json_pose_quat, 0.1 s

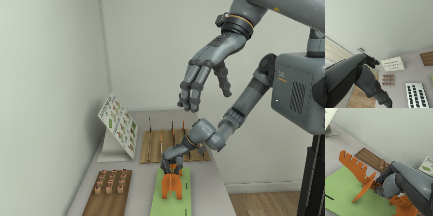R 583 3 116, 10 2 -99, 98 -20 9, 0, tips 16 36 124, 24 53 126, 6 54 124, -13 38 59. L 539 333 533, 0 0 -100, -91 -42 0, 96, tips 17 13 122, 29 -106 123, 6 -107 125, -18 -107 121. Base. Camera 686 844 701, -9 -94 -34, -99 11 -4
{"right": {"position": [0.583, 0.003, 0.116], "rotation": [0.022, 0.774, 0.631, 0.045], "gripper": 0.000, "thumb": [0.016, 0.036, 0.124], "index": [0.024, 0.053, 0.126], "middle": [0.006, 0.054, 0.124], "ring": [-0.013, 0.038, 0.059]}, "left": {"position": [0.539, 0.333, 0.533], "rotation": [0.001, 0.843, -0.538, 0.000], "gripper": 0.096, "thumb": [0.017, 0.013, 0.122], "index": [0.029, -0.106, 0.123], "middle": [0.006, -0.107, 0.125], "ring": [-0.018, -0.107, 0.121]}, "base": [0.000, 0.000, 0.000]}

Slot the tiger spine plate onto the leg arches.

{"right": {"position": [0.583, 0.003, 0.115], "gripper": 0.002, "thumb": [0.017, 0.035, 0.124], "index": [0.024, 0.056, 0.126], "middle": [0.006, 0.056, 0.124]}}
